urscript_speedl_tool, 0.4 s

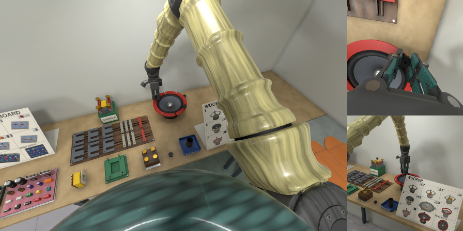R -123 718 733, -1 100 0, -18 0 98, 23. Base. Head -19 52. Camera 849, 0 79 62, 100 0 0

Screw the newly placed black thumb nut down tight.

speedl(in_tool([0.001, -0.002, 0.000, 0.01, -0.01, -0.81]), a=5)
rq_move(171)
set_base([0.000, 0.000, 0.000])
set_head([0.00, 0.00])
